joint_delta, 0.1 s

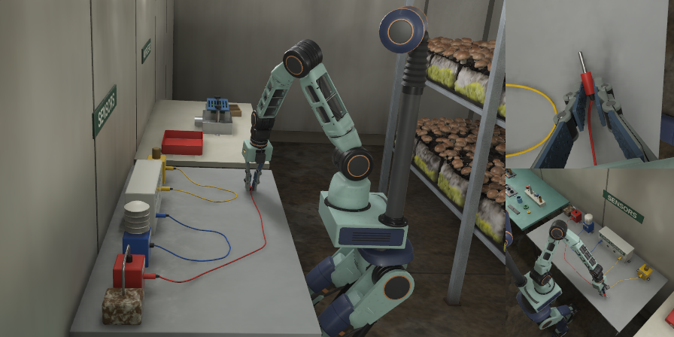R joints -7 28 -56 129 36 25 0, 317 -311 30, 7 -25 -97, -97 -25 0, 14. Torso joints 266. Base. Camera 507 1724 802, -9 -94 -33, -100 7 6

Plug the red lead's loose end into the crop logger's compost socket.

R446471439494459536499486 B500500500
